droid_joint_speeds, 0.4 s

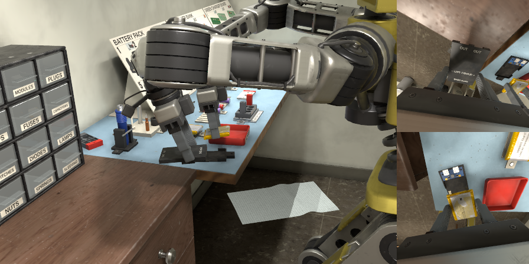R joints 100 1 -106 82 -71 82 -130, 394 47 75, -14 -7 -99, 45 -89 0, 57. L joints 116 58 -122 111 -61 82 -108, 350 240 107, -30 -16 -94, 47 -88 0, 64. Torso joints 346. Base. Camera -126 943 488, 50 -78 -37, -85 -52 -5

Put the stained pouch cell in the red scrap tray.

[0.17, 0.63, -0.03, 0.61, -0.18, -0.14, 0.23, 0.51, 0.00, 0.00, 0.00, 0.00, 0.00, 0.00, 0.00, 0.51, 0.000, 0.000, 0.000, 0.000]
